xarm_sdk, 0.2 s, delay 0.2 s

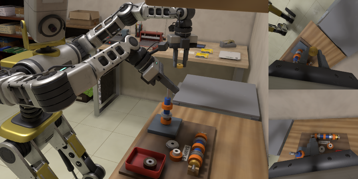R 556 -37 222, 75 16 -65, 21 -98 0, 0. L 537 198 234, 0 0 -100, 90 44 0, 29. Base. Camera 648 -786 554, -27 87 -41, 95 31 2
right.set_servo_cartesian([555.9, -37.5, 222.2, 179.8, -49.8, 12.2])
right.set_gripper_position(0)
left.set_servo_cartesian([537.2, 198.5, 234.4, 179.8, 0.0, 116.1])
left.set_gripper_position(224)
base.move(0.0, 0.0, 0.0)

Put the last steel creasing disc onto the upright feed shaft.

right.set_servo_cartesian([555.7, -41.5, 201.1, 179.8, -49.8, 12.2])
right.set_gripper_position(411)
left.set_servo_cartesian([537.2, 198.5, 234.7, 179.8, 0.0, 116.1])
left.set_gripper_position(1)
base.move(-0.1, 0.0, 0.0)
